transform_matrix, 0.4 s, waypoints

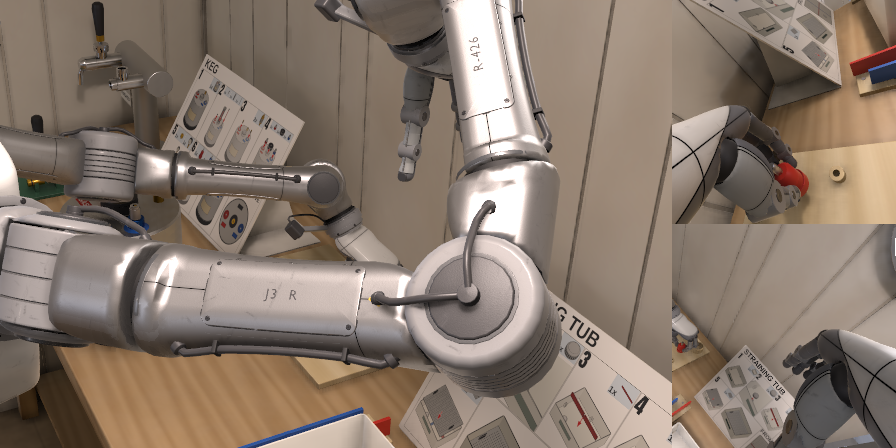R 499 -333 538, 0 0 -100, 100 0 0, 104, tips 9 -10 133, 25 112 135, 7 113 135, -11 113 131. L 745 -31 67, 0 0 -100, -24 97 0, 17, tips 16 -33 134, 27 -67 135, 7 -66 135, -11 -45 61. Base. Camera -288 -939 980, 63 61 -48, 70 -71 3
right matrix: 0.000 1.000 -0.002 0.499 1.000 0.000 0.002 -0.333 0.002 -0.002 -1.000 0.538; gripper: 0.104; thumb: 0.009 -0.010 0.133; index: 0.025 0.112 0.135; middle: 0.007 0.113 0.135; ring: -0.011 0.113 0.131
left matrix: -0.971 -0.238 0.003 0.745 -0.238 0.971 0.003 -0.031 -0.004 0.002 -1.000 0.067; gripper: 0.017; thumb: 0.016 -0.033 0.134; index: 0.027 -0.067 0.135; middle: 0.007 -0.066 0.135; ring: -0.011 -0.045 0.061
base: 0.000 0.000 0.000

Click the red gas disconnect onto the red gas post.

right matrix: 0.000 1.000 -0.001 0.499 1.000 0.000 0.001 -0.333 0.001 -0.001 -1.000 0.538
left matrix: -0.995 -0.103 -0.001 0.719 -0.103 0.995 0.000 0.022 0.001 0.000 -1.000 0.139; gripper: 0.001; thumb: 0.018 -0.060 0.123; index: 0.024 -0.052 0.130; middle: 0.006 -0.054 0.130; ring: -0.011 -0.046 0.060
